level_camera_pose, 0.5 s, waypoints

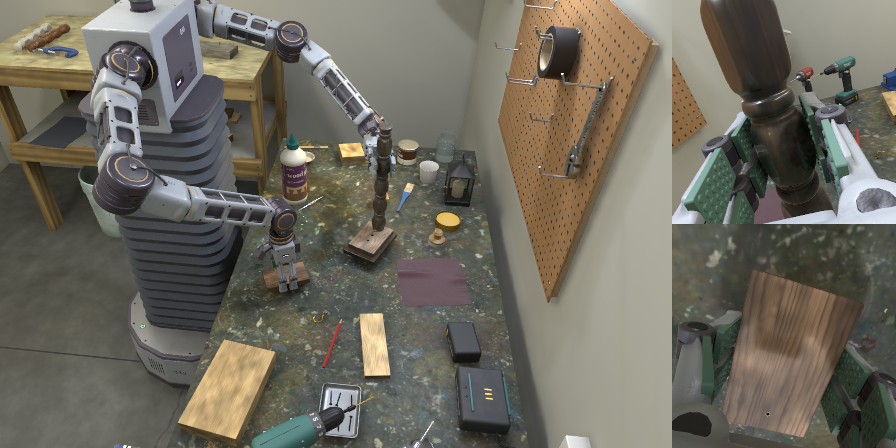R -137 1074 1077, 1 100 1, -32 -1 95, 75. L 146 818 1261, 8 1 -100, -100 2 -8, 38. Camera 1914, 1 63 78, 100 -1 0
R466769519501600501468499595075 L536704565508501400400502492038

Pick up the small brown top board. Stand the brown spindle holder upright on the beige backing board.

R464757512501600501436500577060 L536696565508500400400502492020
